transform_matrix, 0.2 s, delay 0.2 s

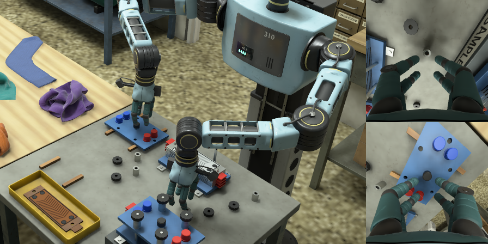R 376 -223 70, 0 0 -100, -83 -56 0, 31, tips 19 -24 131, 19 23 131, -19 23 131, -19 -23 131. L 551 114 60, 0 0 -100, 94 35 0, 28, tips 19 22 131, 19 -22 131, -19 -22 131, -19 22 131. Base. Camera 1441 819 1125, -63 -52 -58, -68 73 9
right matrix: 0.556 -0.831 0.003 0.376 -0.831 -0.556 -0.004 -0.223 0.005 0.000 -1.000 0.070; gripper: 0.031; thumb: 0.019 -0.024 0.131; index: 0.019 0.023 0.131; middle: -0.019 0.023 0.131; ring: -0.019 -0.023 0.131
left matrix: -0.346 0.938 0.003 0.551 0.938 0.346 0.003 0.114 0.002 0.003 -1.000 0.060; gripper: 0.028; thumb: 0.019 0.022 0.131; index: 0.019 -0.022 0.131; middle: -0.019 -0.022 0.131; ring: -0.019 0.022 0.131
base: 0.000 0.000 0.000

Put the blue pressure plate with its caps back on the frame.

right matrix: 0.555 -0.832 -0.005 0.375 -0.832 -0.555 0.006 -0.223 -0.008 0.001 -1.000 0.053; thumb: 0.019 -0.023 0.132; index: 0.019 0.023 0.132
left matrix: -0.347 0.938 0.002 0.551 0.938 0.347 0.002 0.115 0.001 0.003 -1.000 0.060; index: 0.019 -0.023 0.131
